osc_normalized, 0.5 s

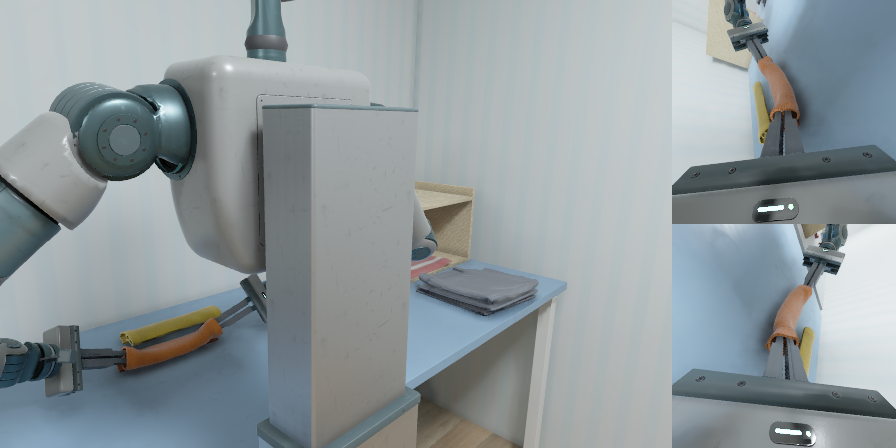R 453 -117 35, 28 86 -43, 56 22 80, 5. L 456 113 37, 27 -88 -39, -55 19 -81, 4. Base. Camera -556 467 563, 68 -70 -22, -71 -70 1

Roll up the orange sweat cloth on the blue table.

[-0.002, -0.005, 0.001, 0.000, 0.000, 0.000, 0.83, 0.000, 0.000, 0.000, 0.000, 0.000, 0.000, 0.94, 0.000, 0.000, 0.000]
